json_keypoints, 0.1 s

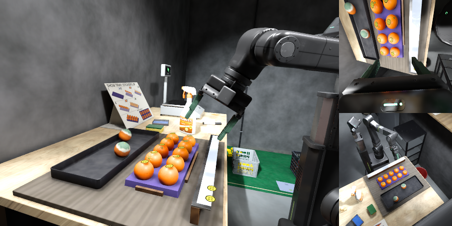R 154 -400 199, 4 -47 -88, -8 88 -47, 90. Base. Camera 628 -317 319, -91 -36 -19, -37 93 5
{"arm": {"points": [149.3, -344.0, 305.1, 158.8, -448.5, 224.8, 150.1, -351.4, 173.2]}, "base": [0.0, 0.0, 0.000]}

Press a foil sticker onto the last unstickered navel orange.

{"arm": {"points": [147.9, -342.1, 306.8, 157.3, -446.6, 226.5, 148.8, -349.4, 174.9]}, "base": [-0.1, -0.1, 0.000]}
